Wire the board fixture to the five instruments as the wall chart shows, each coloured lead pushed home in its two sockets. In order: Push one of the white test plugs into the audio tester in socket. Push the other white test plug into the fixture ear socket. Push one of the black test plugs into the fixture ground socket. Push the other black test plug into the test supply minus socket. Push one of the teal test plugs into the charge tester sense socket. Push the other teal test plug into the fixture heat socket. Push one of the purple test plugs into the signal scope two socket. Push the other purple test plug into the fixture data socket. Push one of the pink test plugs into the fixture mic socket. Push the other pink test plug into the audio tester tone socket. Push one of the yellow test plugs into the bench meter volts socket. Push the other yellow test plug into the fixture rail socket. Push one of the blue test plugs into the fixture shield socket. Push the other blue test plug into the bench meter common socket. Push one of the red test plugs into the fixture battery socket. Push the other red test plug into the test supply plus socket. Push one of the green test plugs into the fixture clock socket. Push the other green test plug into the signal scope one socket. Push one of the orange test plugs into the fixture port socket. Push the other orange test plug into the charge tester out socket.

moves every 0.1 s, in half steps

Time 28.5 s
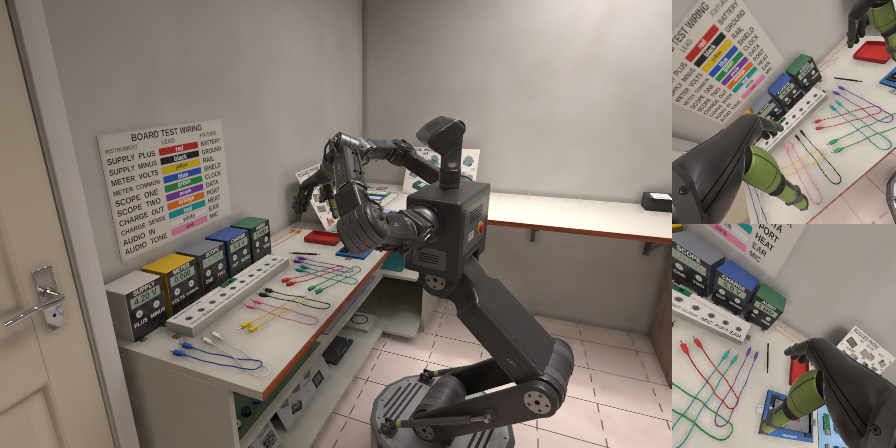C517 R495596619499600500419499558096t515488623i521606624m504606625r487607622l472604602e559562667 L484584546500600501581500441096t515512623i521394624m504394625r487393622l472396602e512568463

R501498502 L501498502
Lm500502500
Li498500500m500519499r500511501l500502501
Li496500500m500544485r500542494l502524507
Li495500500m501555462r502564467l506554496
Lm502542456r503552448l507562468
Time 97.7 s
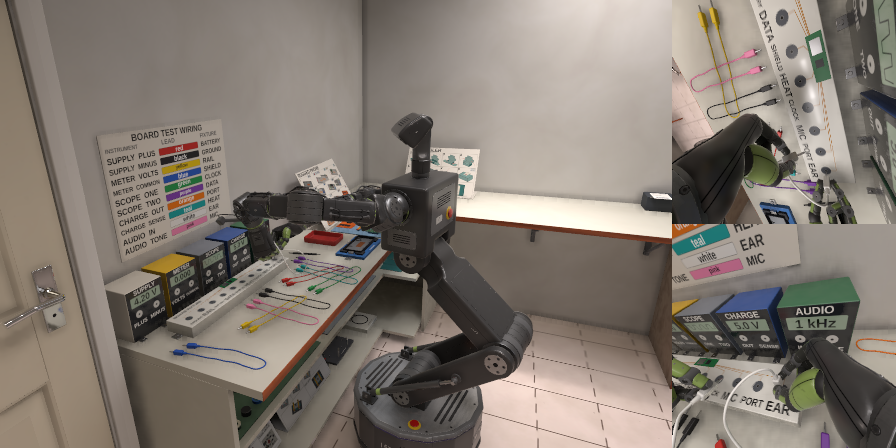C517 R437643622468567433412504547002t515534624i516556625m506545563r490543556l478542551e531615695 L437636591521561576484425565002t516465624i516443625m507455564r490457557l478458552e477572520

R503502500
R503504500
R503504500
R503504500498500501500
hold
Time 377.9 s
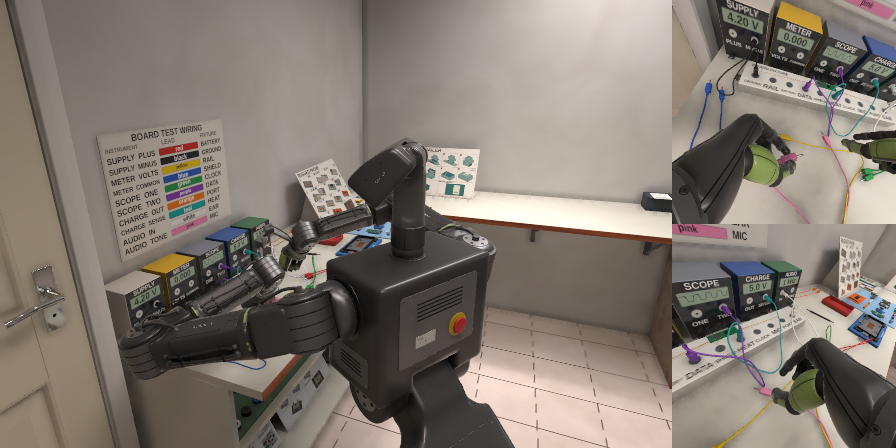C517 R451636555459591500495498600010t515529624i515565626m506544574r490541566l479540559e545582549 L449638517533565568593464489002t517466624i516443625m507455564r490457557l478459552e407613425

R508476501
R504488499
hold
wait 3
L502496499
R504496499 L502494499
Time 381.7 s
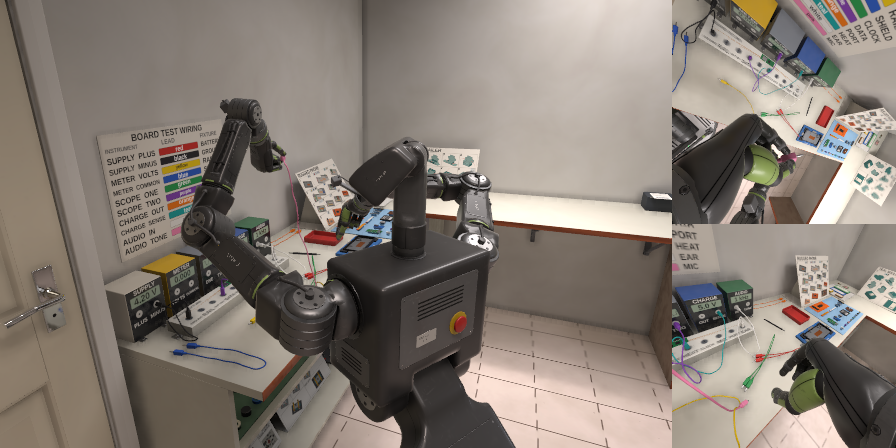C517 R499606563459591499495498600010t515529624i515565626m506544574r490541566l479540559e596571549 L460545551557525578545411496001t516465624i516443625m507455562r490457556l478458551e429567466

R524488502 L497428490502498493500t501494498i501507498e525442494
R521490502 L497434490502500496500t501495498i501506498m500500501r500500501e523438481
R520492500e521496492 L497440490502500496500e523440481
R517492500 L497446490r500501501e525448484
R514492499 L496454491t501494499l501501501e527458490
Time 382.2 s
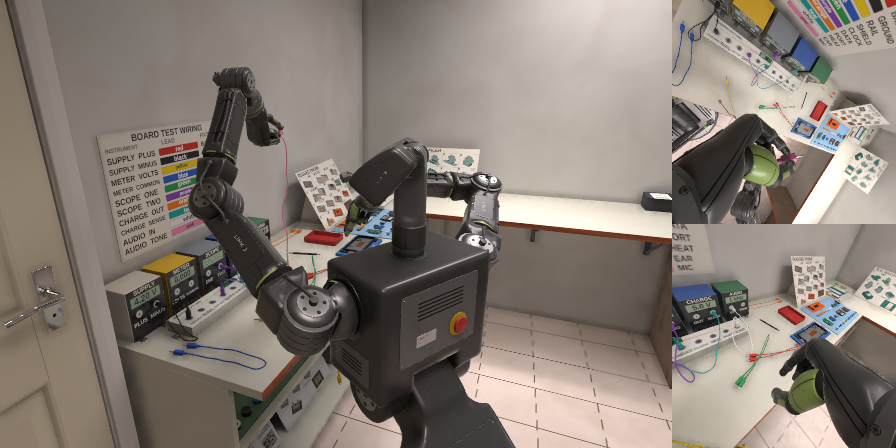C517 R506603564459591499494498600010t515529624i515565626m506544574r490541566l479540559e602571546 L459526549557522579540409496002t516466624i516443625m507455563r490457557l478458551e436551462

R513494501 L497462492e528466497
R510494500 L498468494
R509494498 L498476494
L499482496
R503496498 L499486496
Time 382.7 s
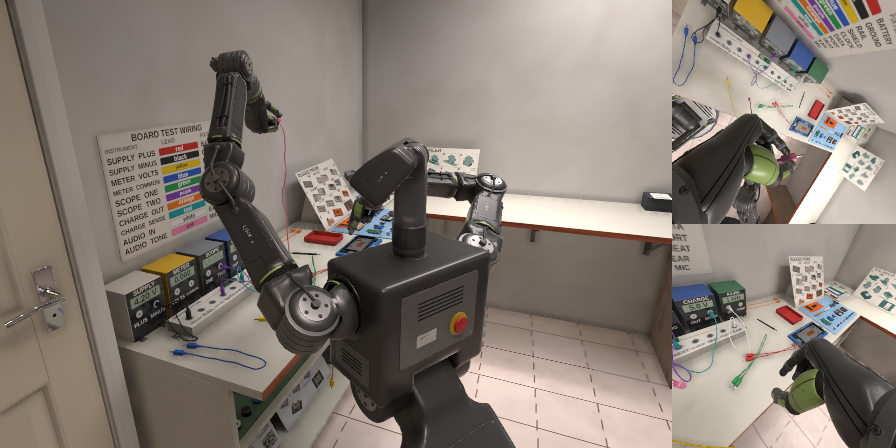C517 R509602564459591499495498600010t515529624i515565626m506544574r490541566l479540559e605572546 L459519549557522579541409496002t516466624i516443625m507455563r490457557l478459552e443544462

hold
hold
hold
hold
hold
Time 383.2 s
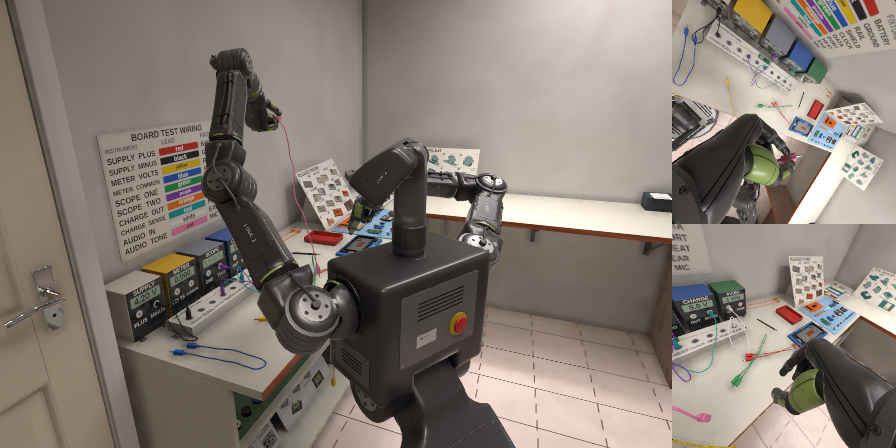C517 R509602564459591499494498600010t515529624i515565626m506544574r490541566l479540559e605572545 L459518549557522579541409496002t516466624i516443625m507455563r490457557l478459552e444543462

L499498496
L498498494499500498500
R496498495 L495498494
hold
hold
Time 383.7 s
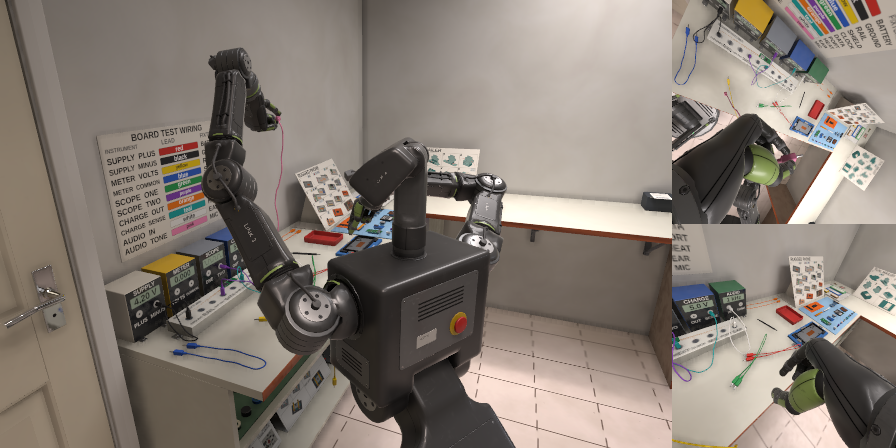C517 R508602564459591499495498600010t515529624i515565626m506544574r490541566l479540559e605571546 L458518548557522579540408497002t516466624i516443625m507455563r490457557l478459552e444543462

hold
L499498496
hold
hold
hold
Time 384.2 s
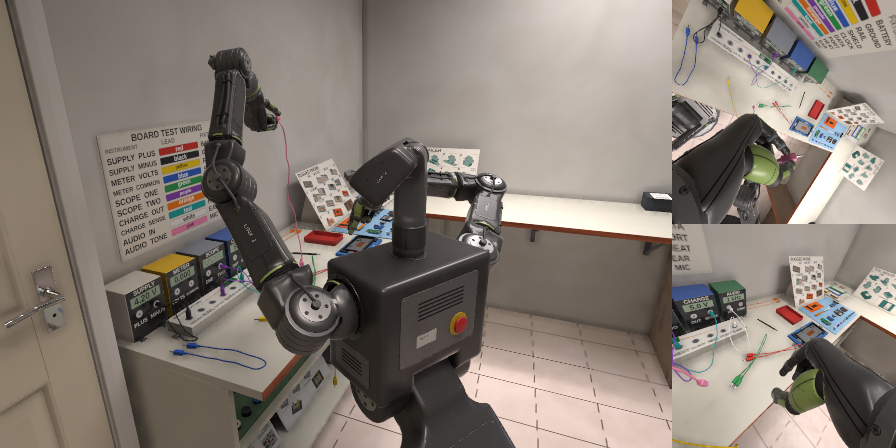C517 R508602564459591499494498600010t515529624i515565626m506544574r490541566l479540559e605571546 L458518548557522579540408497002t516466624i516443625m507455563r490457557l478459552e444543462

hold
hold
hold
hold
hold
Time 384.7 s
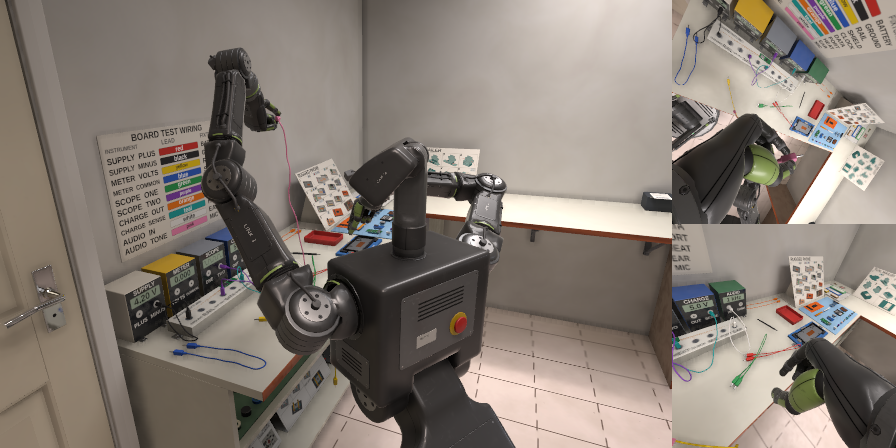C517 R508602564459591499494498600010t515529624i515565626m506544574r490541566l479540559e605571546 L458518548557522579540408497002t516466624i516443625m507455563r490457557l478459552e444543462

hold
hold
hold
hold
hold
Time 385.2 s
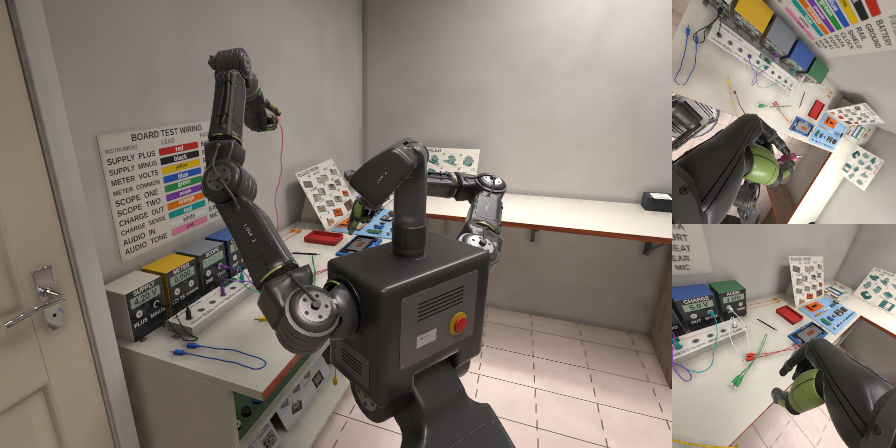C517 R508602564459591499494498600010t515529624i515565626m506544574r490541566l479540559e605571546 L458518548557522579540408497002t516466624i516443625m507455563r490457557l478459552e444543462

hold
hold
hold
hold
hold
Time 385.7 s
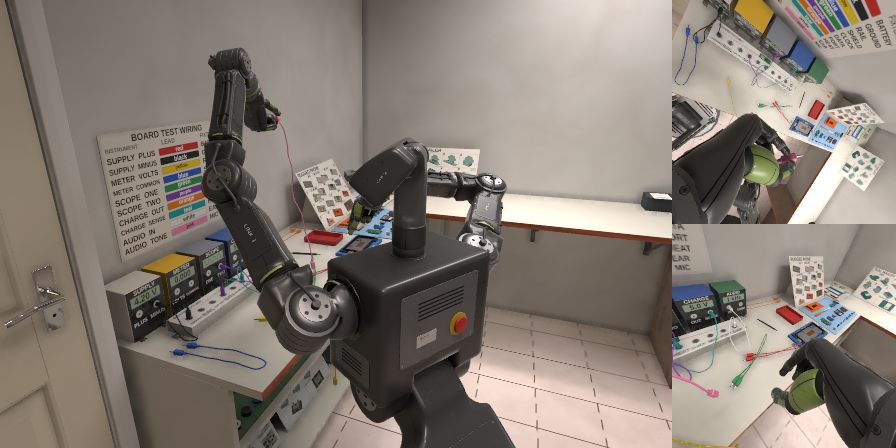C517 R508602564459591499494498600010t515529624i515565626m506544574r490541566l479540559e605571546 L458518548557522579540408497002t516466624i516443625m507455563r490457557l478459552e444543462

hold
hold
hold
hold
hold
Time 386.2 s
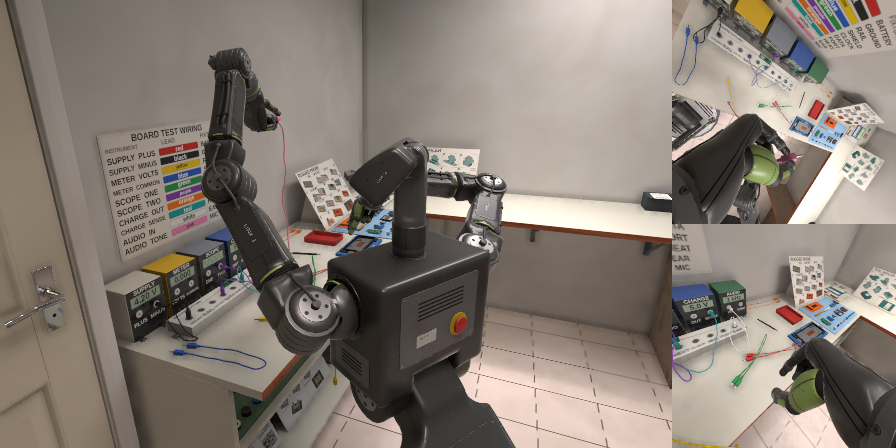C517 R508602564459591499494498600010t515529624i515565626m506544574r490541566l479540559e605571546 L458518548557522579540408497002t516466624i516443625m507455563r490457557l478459552e444543462

hold
hold
hold
hold
hold
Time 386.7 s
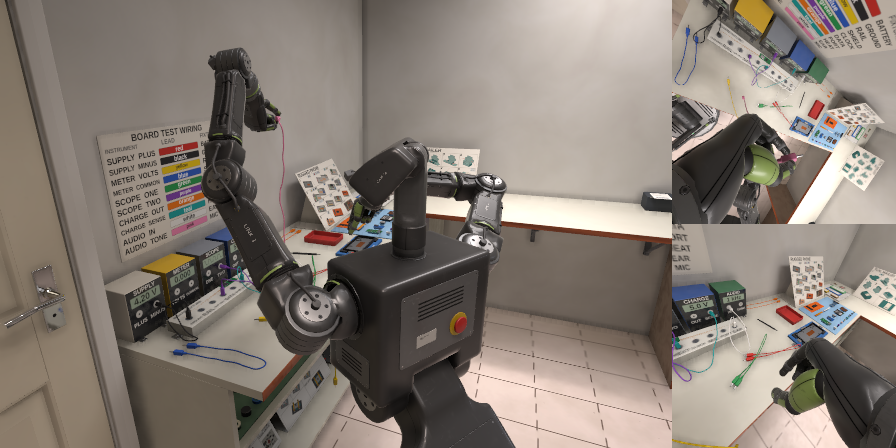C517 R508602564459591499494498600010t515529624i515565626m506544574r490541566l479540559e605571546 L458518548557522579540408497002t516466624i516443625m507455563r490457557l478459552e444543462

hold
hold
hold
hold
hold
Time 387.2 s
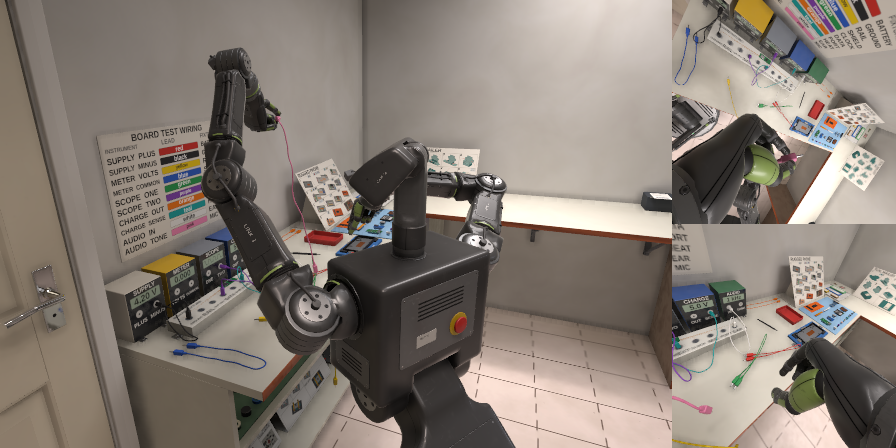C517 R508602564459591499494498600010t515529624i515565626m506544574r490541566l479540559e605571546 L458518548557522579540408497002t516466624i516443625m507455563r490457557l478459552e444543462

hold
hold
hold
hold
hold
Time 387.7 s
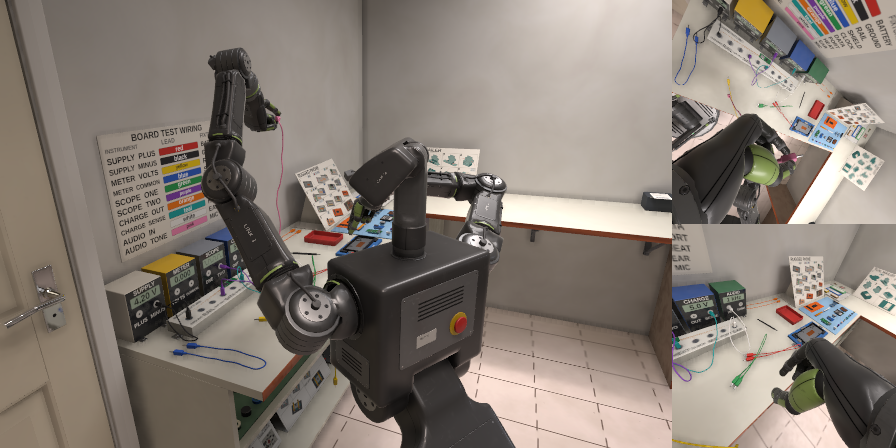C517 R508602564459591499494498600010t515529624i515565626m506544574r490541566l479540559e605571546 L458518548557522579540408497002t516466624i516443625m507455563r490457557l478459552e444543462

hold
hold
hold
hold
hold
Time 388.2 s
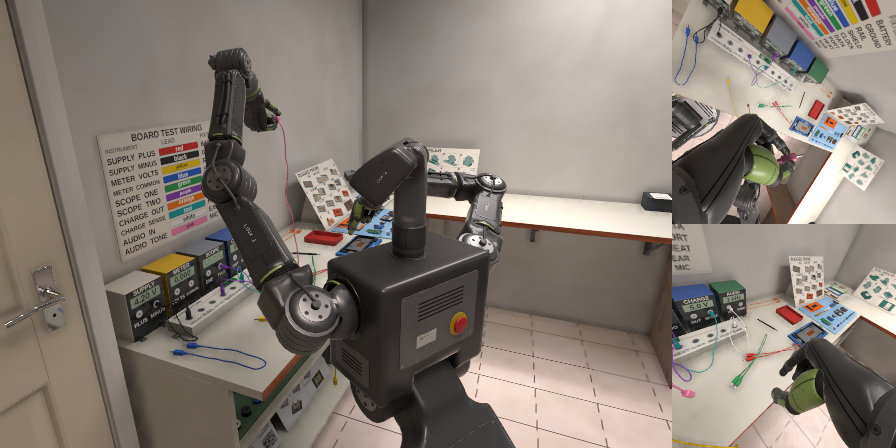C517 R508602564459591499494498600010t515529624i515565626m506544574r490541566l479540559e605571546 L458518548557522579540408497002t516466624i516443625m507455563r490457557l478459552e444543462

hold
hold
hold
hold
Lt502493498i501505499
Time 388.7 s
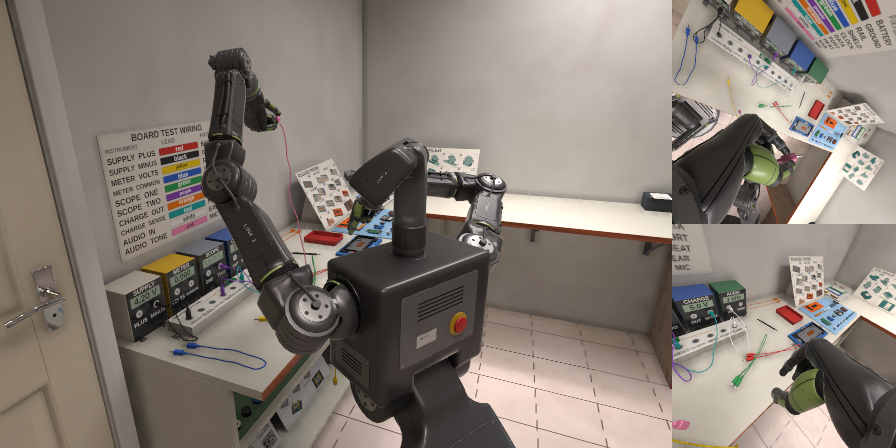C517 R508602564459591499494498600010t515529624i515565626m506544574r490541566l479540559e605571546 L458518548557522579540408497002t516466624i516443625m507455563r490457557l478459552e444543462

hold
hold
Li501508498
hold
hold
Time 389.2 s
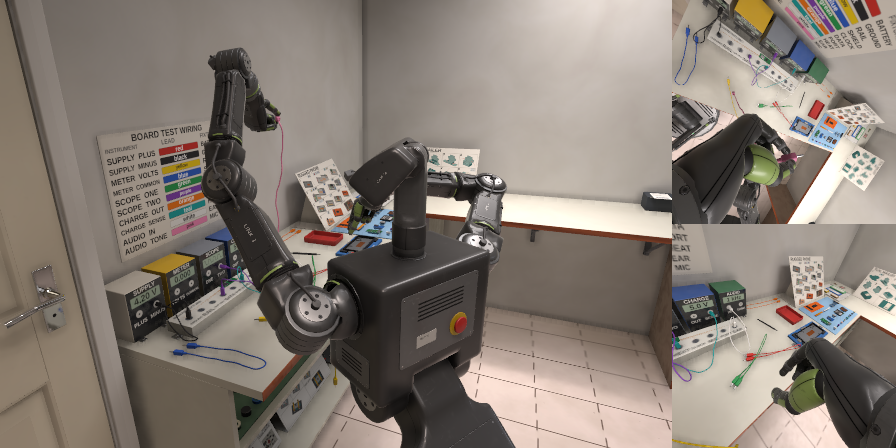C517 R508602564459591499494498600010t515529624i515565626m506544574r490541566l479540559e605571546 L458518548557522579540408497002t517465624i516442626m507455563r490457557l478459552e444543462

hold
hold
hold
hold
hold
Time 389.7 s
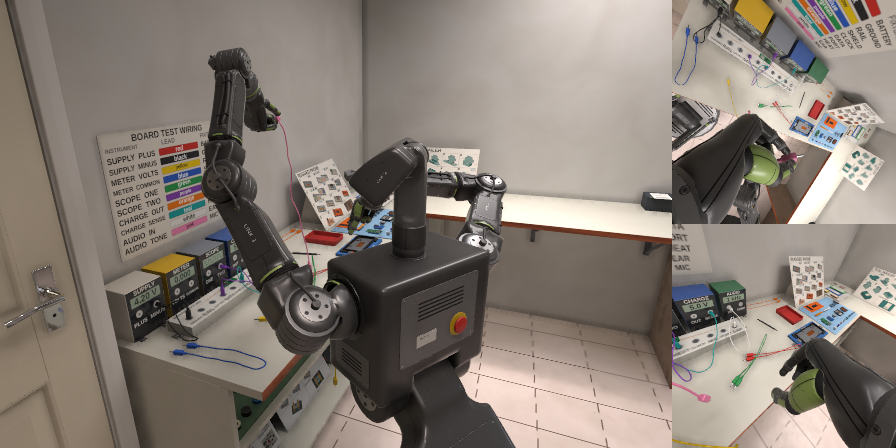C517 R508602564459591499494498600010t515529624i515565626m506544574r490541566l479540559e605571546 L458518548557522579540408497001t517465624i516442626m507455563r490457557l478459552e444543462

hold
hold
hold
hold
hold
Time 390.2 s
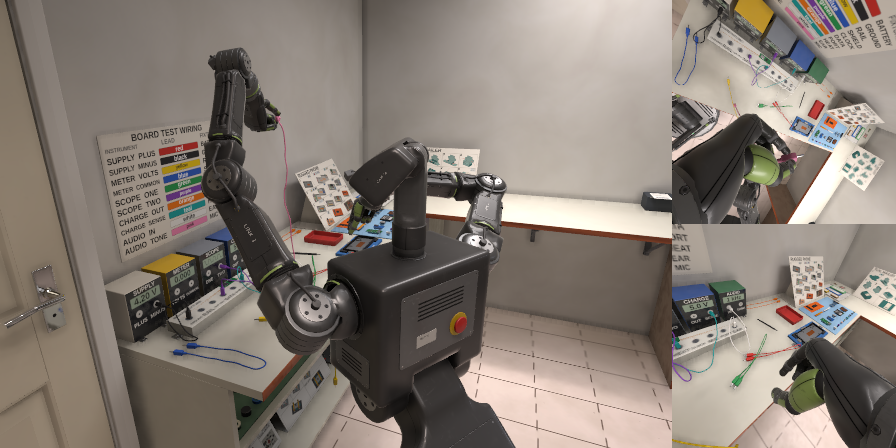C517 R508602564459591499494498600010t515529624i515565626m506544574r490541566l479540559e605571546 L458518548557522579540408497001t517465624i516442626m507455563r490457557l478459552e444543462

Lt500494498
hold
hold
hold
hold
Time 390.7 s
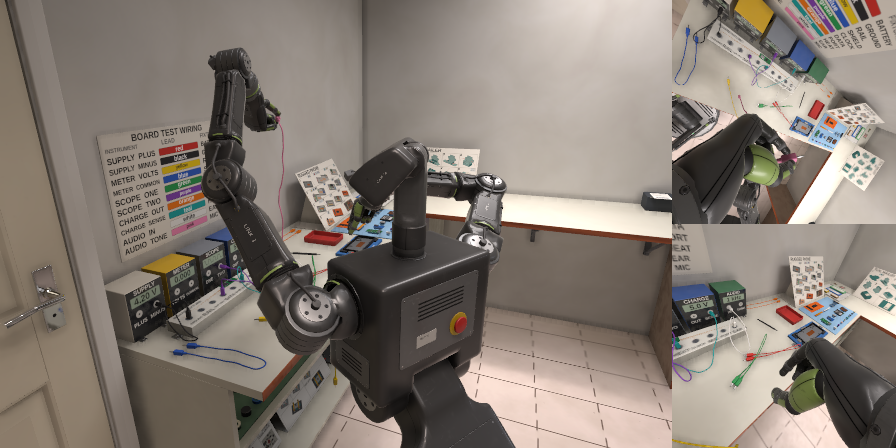C517 R508602564459591499494498600010t515529624i515565626m506544574r490541566l479540559e605571546 L458518548557522579540408497002t516465624i516442626m507455563r490457557l478459552e444543462

hold
hold
hold
hold
B500499500
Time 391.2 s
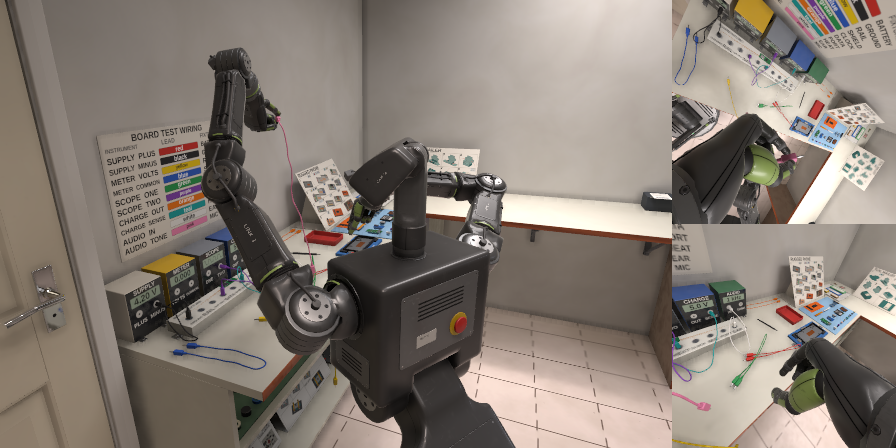C517 R508602564459591499494498600010t515529624i515565626m506544574r490541566l479540559e605571546 L458518548557522579540408497002t516465624i516442626m507455563r490457557l478459552e444543462

B499494501
B497487503
B496479504
B494471505
B493463507
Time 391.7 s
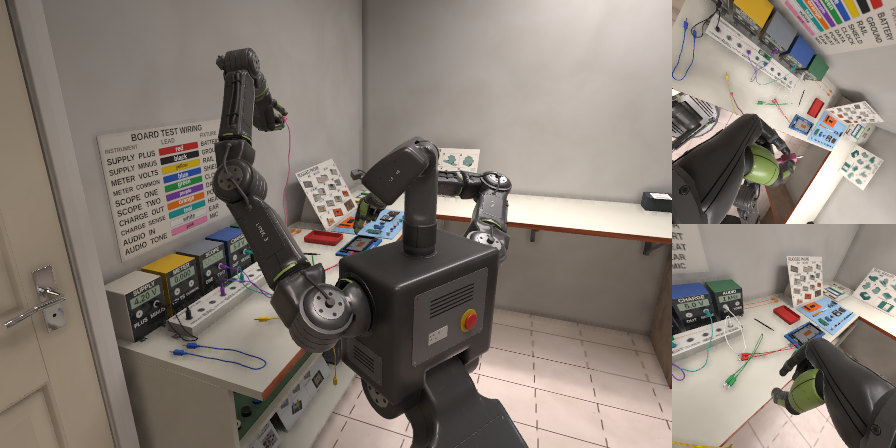C517 R514602567460591499493498600010t515529624i515565626m506544574r490541566l479540559e612571550 L464518550556522580540408497002t516465624i516442626m507455563r490457557l478459552e452543464

R506498501 B492457508
B491452509
B490448510
B489444511
B489441511
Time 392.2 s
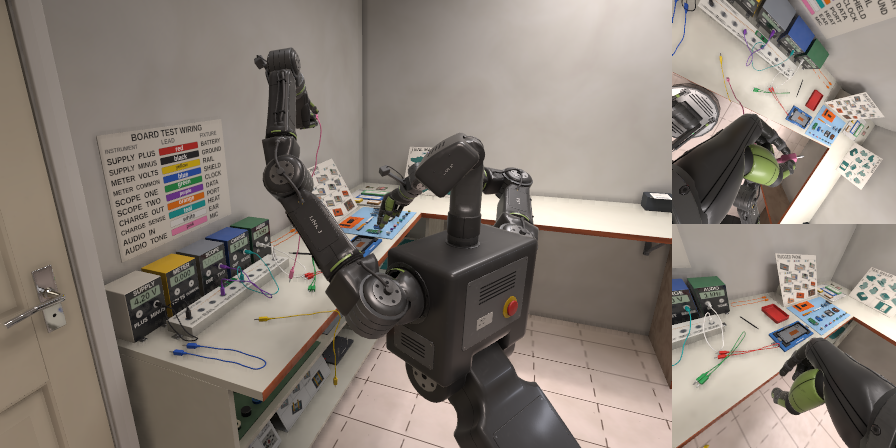C517 R535602577459591497490498599010t515529624i515565626m506544574r490541566l479540559e633571564 L486518559553522582540408499002t516465624i516442626m507455563r490457557l478459552e476543472

B489439512
B488438512
B488438512
B488439511
B489441511
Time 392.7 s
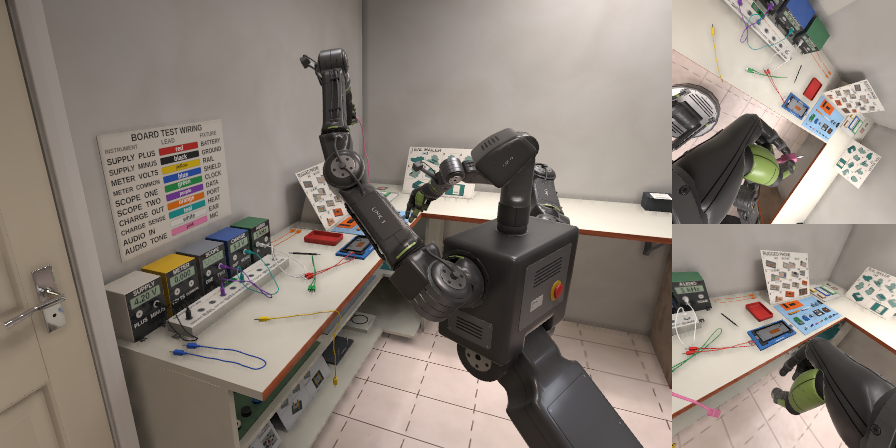C517 R561602592459591495485498599010t515529624i515565626m506544574r490541566l479540559e659571582 L513518571549522584540408500002t516465624i516442626m507455563r490457557l478459552e506543484

B490445511
B490449510
B491454509
B492459508
B493466506
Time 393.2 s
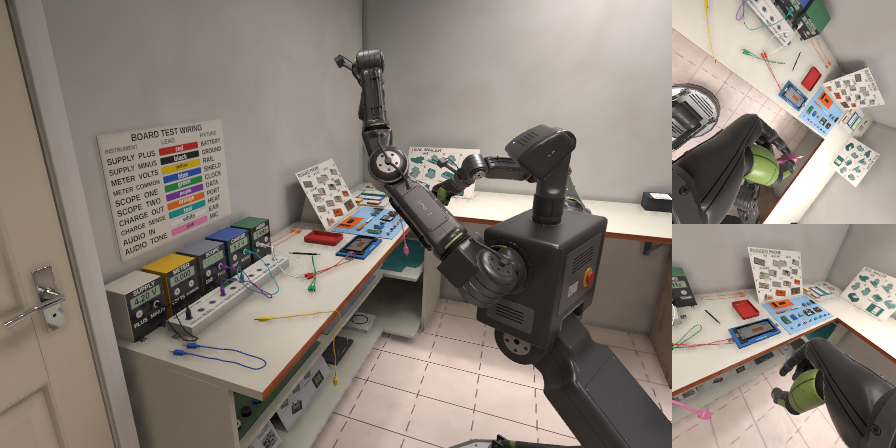C517 R581602604460591494482498598010t515529624i515565626m506544574r490541566l479540559e678571598 L533518582546522586540408502002t516465624i516442626m507455563r490457557l478459552e529543493

B495473505
B497480504
B498488502
hold
hold
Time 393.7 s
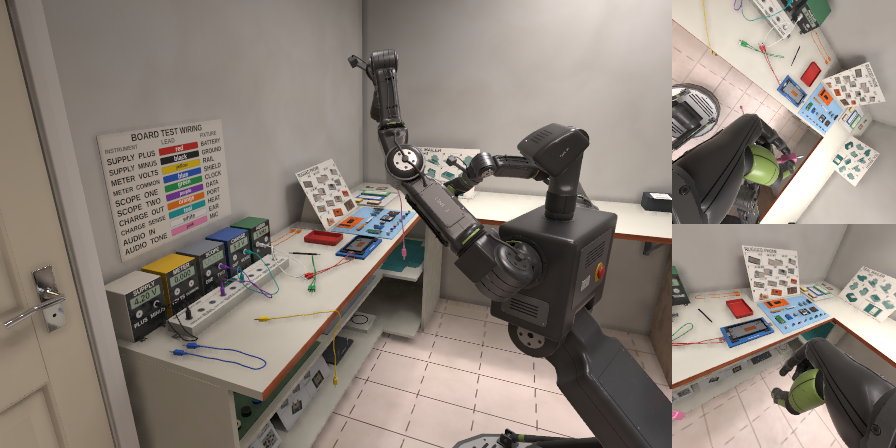C517 R588602608460591493480498598010t515529624i515565626m506544574r490541566l479540559e685571604 L540518586545522586540408503002t516465624i516442626m507455563r490457557l478459552e537543497

hold
hold
L503498500502500499500
L496498501503500498500
L483500497505498496500
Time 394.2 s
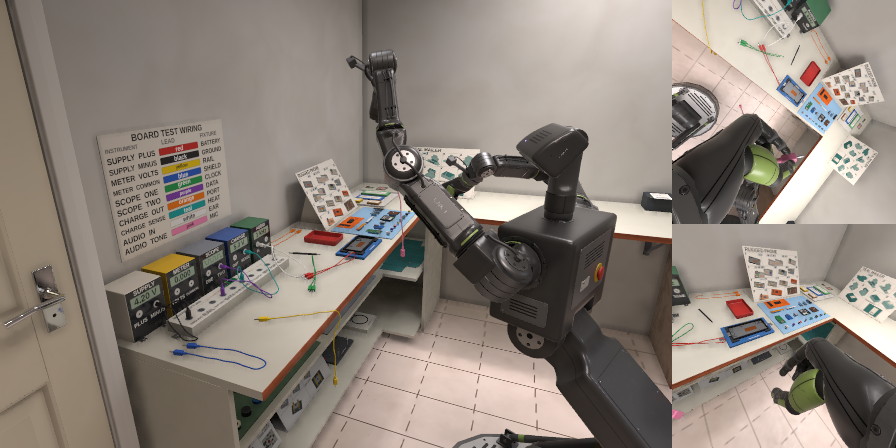C517 R587602608460591494481498598010t515529624i515565626m506544574r490541566l479540559e685571603 L539518586546521587539408501002t516465624i516442626m507455563r490457557l478459552e537544497

L475500496508496494500
L468500494512496493500
L465502496514498492500
L456504498516496491500
L452504498517496490500
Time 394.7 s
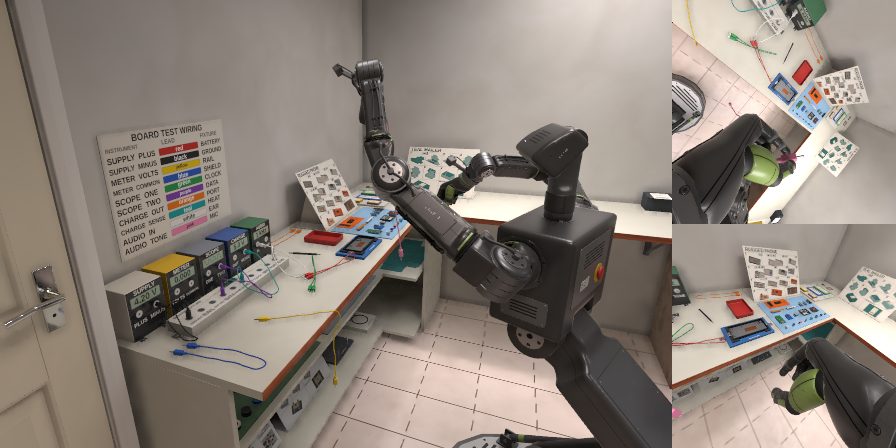C517 R587602608460591494481498598010t515529624i515565626m506544574r490541566l479540559e685571603 L530518586544508590533406492002t516465624i516442626m507455563r490457557l478459552e529550495

L442506498519494486500
L436508497523494483500
L429510498525494484500
L422512498527492483500
L417514499530492480500
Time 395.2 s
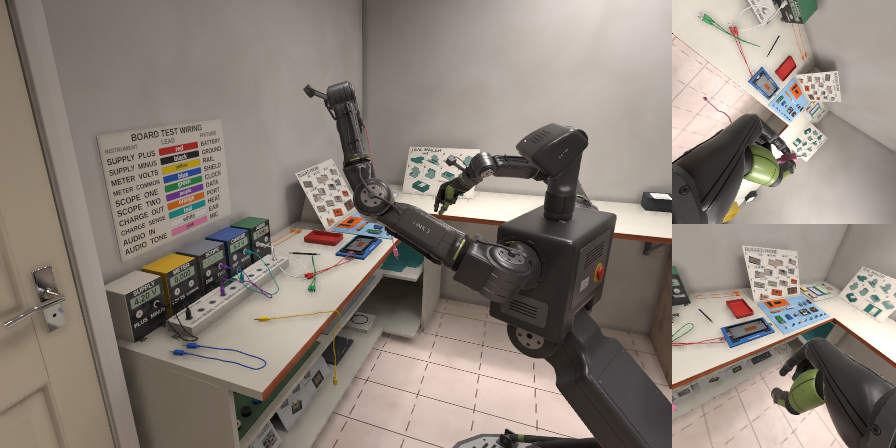C517 R587602608460591494480498598010t515529624i515565626m506544574r490541566l479540559e685571603 L511520587538482591520406473002t516465624i516442626m507455563r490457557l478459552e519563491

L417514499533492481500
L420518499533492481500
L426522500530492480500
L437528502529492482500
L449530505527494483500e488556497
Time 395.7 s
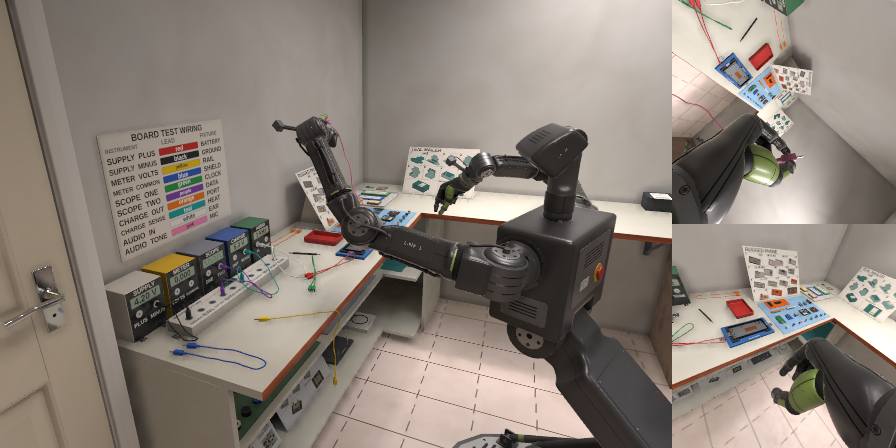C517 R587602608460591494481498598010t515529624i515565626m506544574r490541566l479540559e685571603 L490525588525451583505415448002t516465624i516443626m507455563r490457557l478459552e513579489

L463532510523496483500t501493498i501510496
L472532513521496485500t501494499i501508497
L487532517519498486500
L499532518519498489500
L514532522516498491500
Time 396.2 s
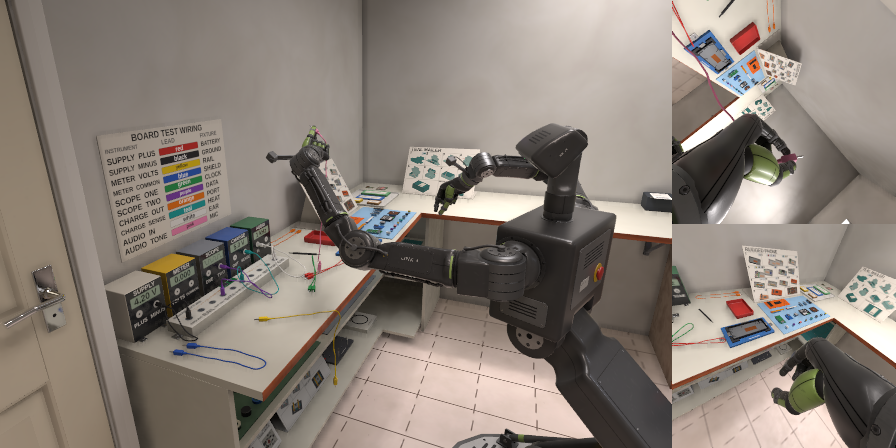C517 R587602608460591494481498598010t515529624i515565626m506544574r490541566l479540559e685571603 L483534592515432572496427432002t516466625i516444625m507455563r490457557l478459552e512593491

L526532525513500491500
L540532530511502492500t499491498
L549532533508502494500
L560530538506504495500
L568528539505504496500
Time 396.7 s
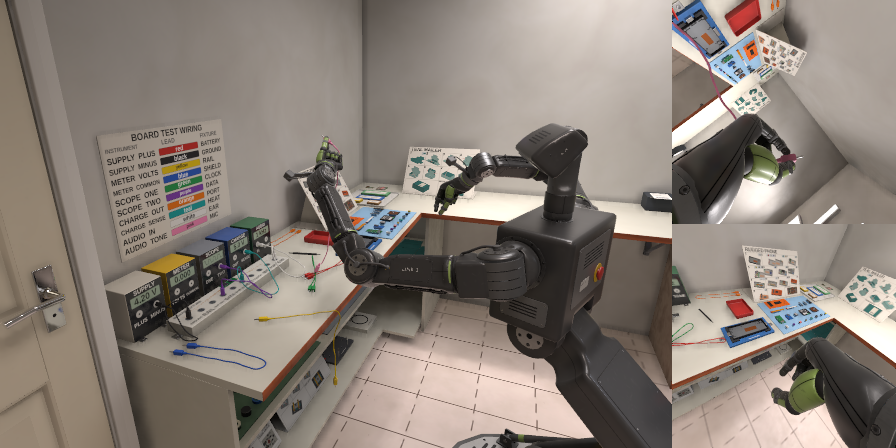C517 R587602608460591494481498598010t515529624i515565626m506544574r490541566l479540559e685571603 L494543601511425565489434425002t515466625i516443625m507455563r490457557l478459552e516606495

L574526540504504495500
L574524540504504495500e519524519
L574526540505504496500e520522520
L573528538505504496500
L568534535503504498500
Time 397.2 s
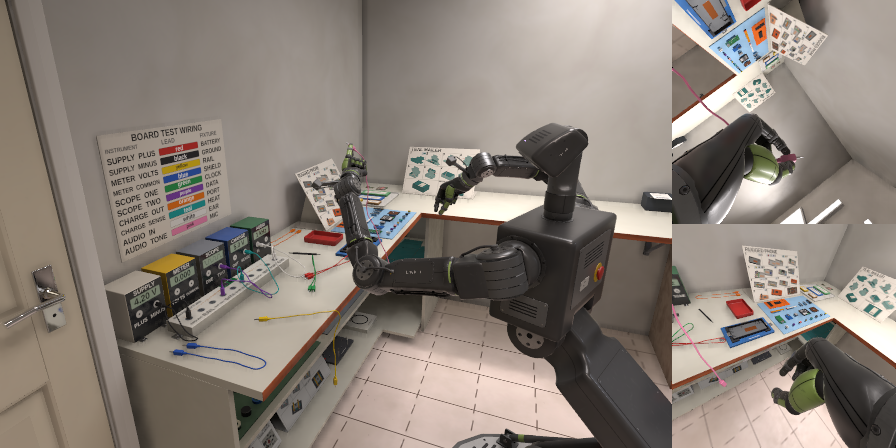C517 R587602608460591494480498598010t515529624i515565626m506544574r490541566l479540559e685571603 L515550612510422561484438423002t515466625i516443625m507455563r490457557l478459552e522614501

L564536533503504498500
L558542529505504496500
L553548525505504496500
L543554518505504496500
L537558513505504496500
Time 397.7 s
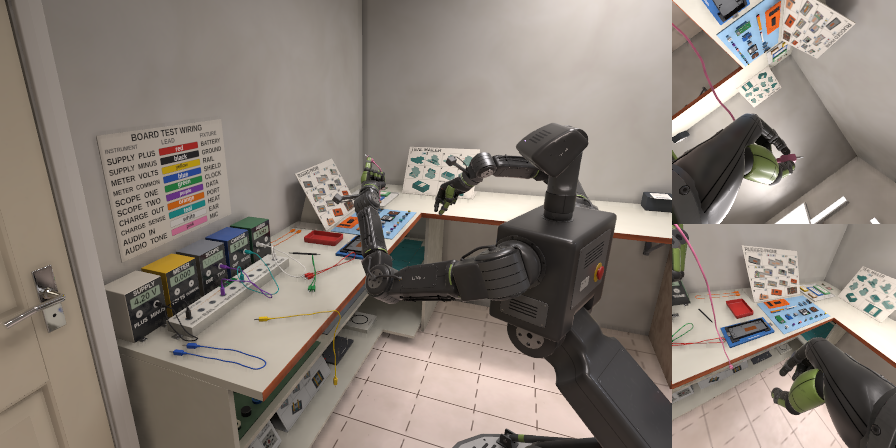C517 R587602608460591494481498598010t515529624i515565626m506544574r490541566l479540559e685571603 L531563620510419558479442422002t514466625i516443625m507455563r490457557l478459552e530624506

L530564508504504495500
L522568503504504495500
L513570498505502496500
L508570494504502499500
L503566490503502498500e534542492
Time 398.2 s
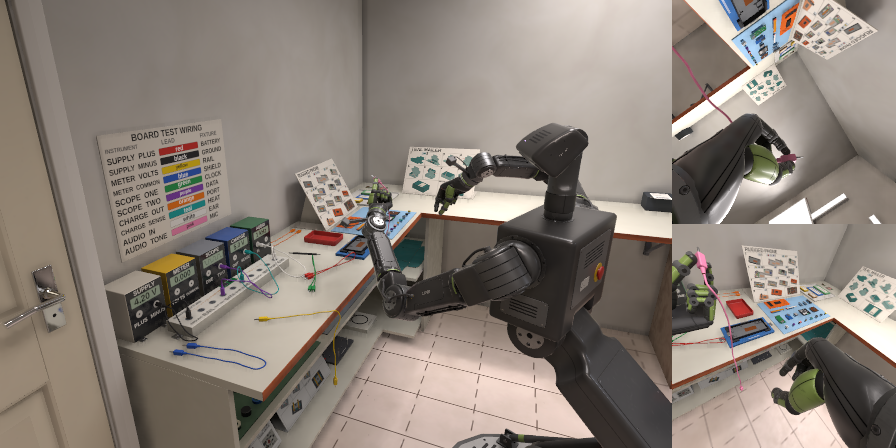C517 R587602608460591494481498598010t515529624i515565626m506544574r490541566l479540559e685571603 L536582621509417554475445420002t514466625i516443625m507455563r490457557l478459552e542638506

L498560491503502498500e521532487
L495556489503502498500e517526490
L492548489503502498500e516522488
L491540487e509514488
L491534487e507512490
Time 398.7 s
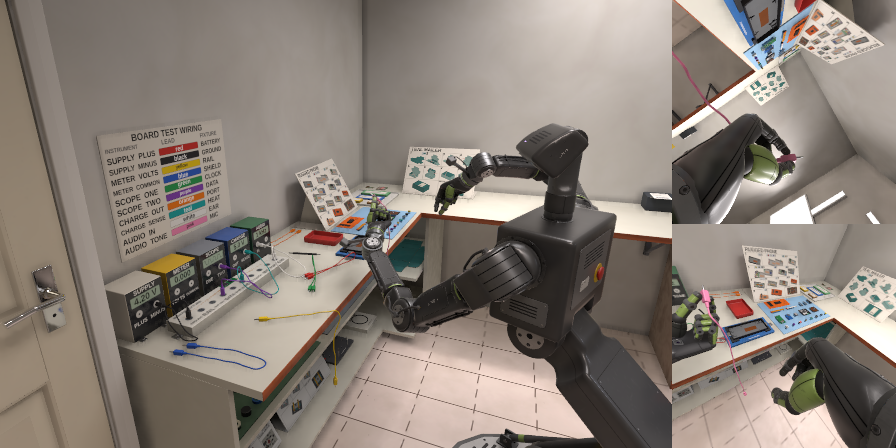C517 R587602608460591494480498598010t515529624i515565626m506544574r490541566l479540559e685571603 L534597619508415552472448419002t514466625i516443625m507455563r490457557l478459552e546645503

L492526489e508512494
L493520490502500499500e508510497
L494514492
L496508495
L499502496
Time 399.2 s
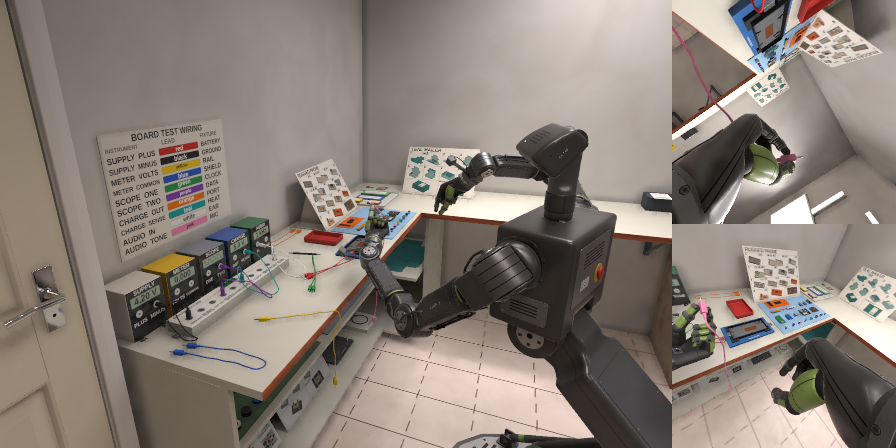C517 R587602608460591494481498598010t515529624i515565626m506544574r490541566l479540559e685571603 L533603617508415552472448419002t514466625i516443625m507455563r490457557l478459552e548648501

hold
hold
hold
hold
hold
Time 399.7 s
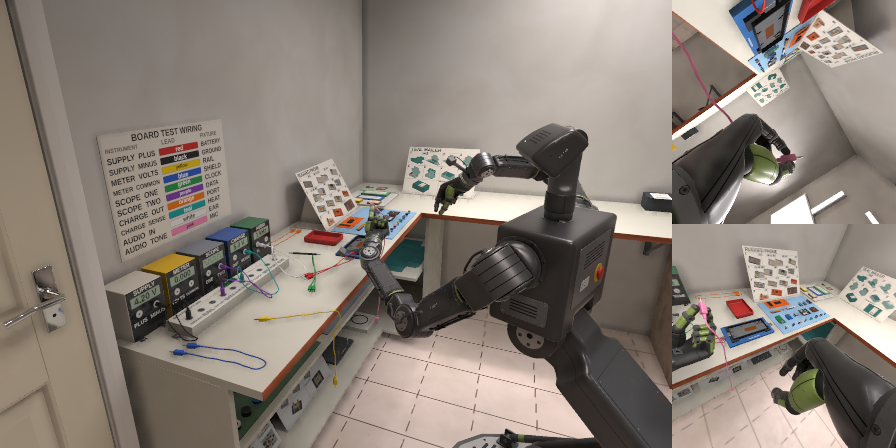C517 R587602608460591494481498598010t515529624i515565626m506544574r490541566l479540559e685571603 L533603617508415552472448419002t514466625i516443625m507455563r490457557l478459552e548648501

hold
L500496500
hold
hold
hold
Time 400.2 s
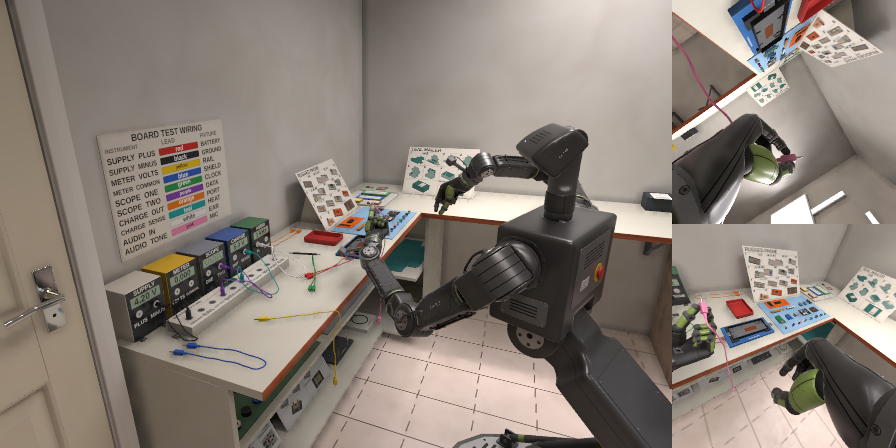C517 R587602608460591494481498598010t515529624i515565626m506544574r490541566l479540559e685571603 L533603617508415552472448419002t514466625i516443625m507455563r490457557l478459552e548648501

hold
hold
hold
hold
hold
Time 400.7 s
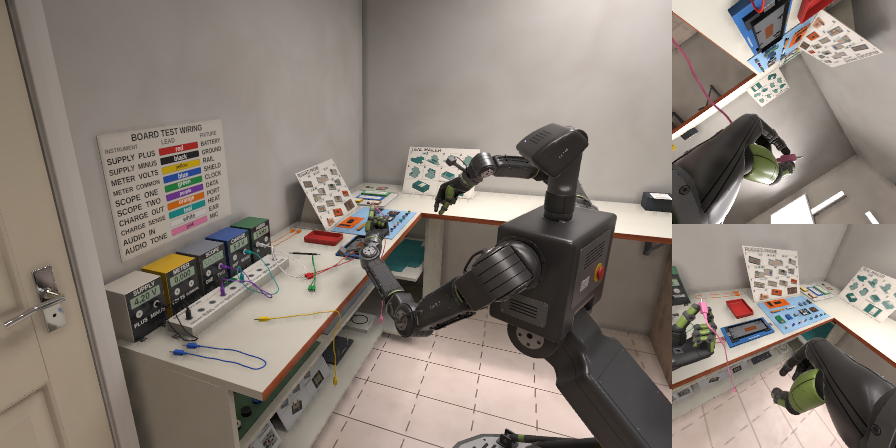C517 R587602608460591494481498598010t515529624i515565626m506544574r490541566l479540559e685571603 L533603617508415552472448419002t514466625i516443625m507455563r490457557l478459552e548648501

hold
L500496497
hold
hold
hold
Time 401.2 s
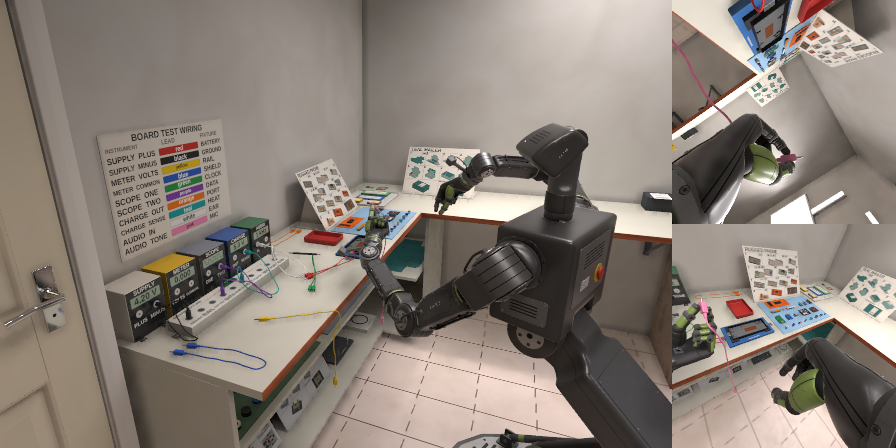C517 R587602608460591494480498598010t515529624i515565626m506544574r490541566l479540559e685571603 L533603617508415552472448419002t514466625i516443625m507455563r490457557l478459552e548648501

hold
hold
hold
hold
hold
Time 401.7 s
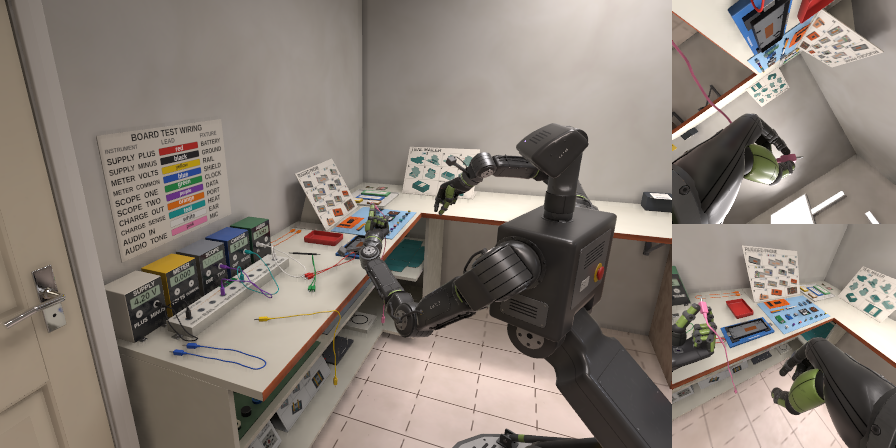C517 R587602608460591494481498598010t515529624i515565626m506544574r490541566l479540559e685571603 L533603617508415552472448419002t514466625i516443625m507455563r490457557l478459552e548648501

hold
hold
hold
hold
hold
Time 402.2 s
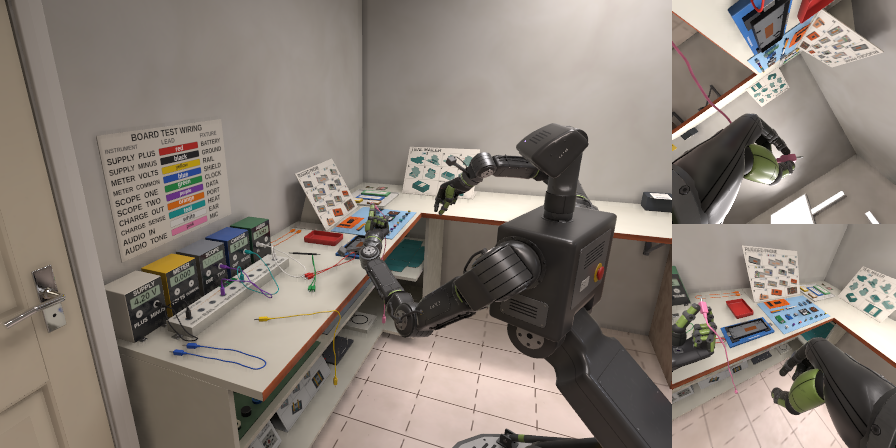C517 R587602608460591494481498598010t515529624i515565626m506544574r490541566l479540559e685571603 L533603617508415552472448419002t514466625i516443625m507455563r490457557l478459552e548648501

hold
hold
hold
hold
hold
hold
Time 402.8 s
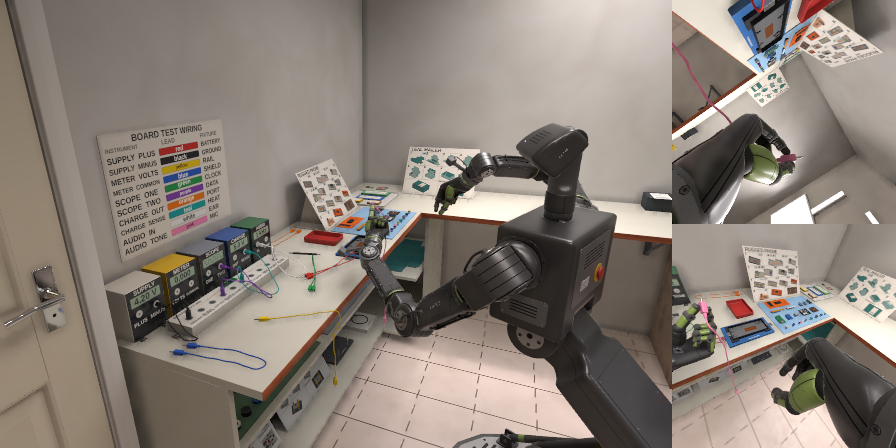C517 R587602608460591494481498598010t515529624i515565626m506544574r490541566l479540559e685571603 L533603617508415552472448419002t514466625i516443625m507455563r490457557l478459552e548648501

hold
hold
hold
hold
hold
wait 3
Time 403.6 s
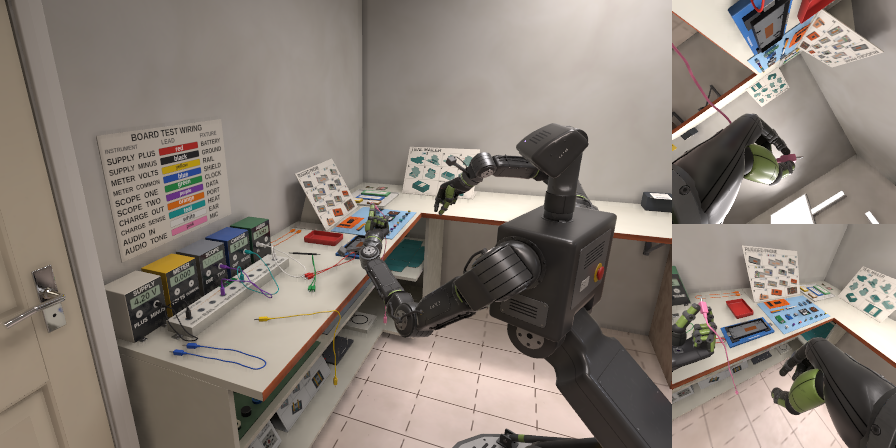C517 R587602608460591494481498598010t515529624i515565626m506544574r490541566l479540559e685571603 L533603617508415552472448419002t514466625i516443625m507455563r490457557l478459552e548648501

hold
hold
hold
hold
hold
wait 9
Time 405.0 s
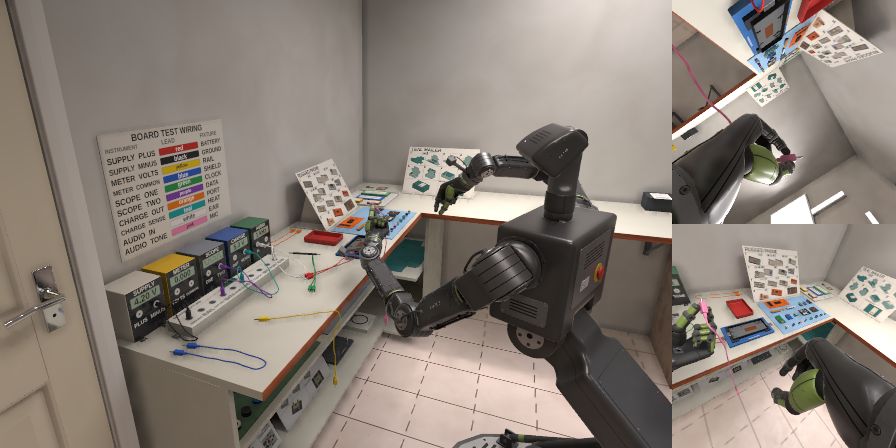C517 R587602608460591494481498598010t515529624i515565626m506544574r490541566l479540559e685571603 L533603617508415552472448419002t514466625i516443625m507455563r490457557l478459552e548648501

hold
L500496497
L499492496
L499486496
L499482496
L498476494500502500500
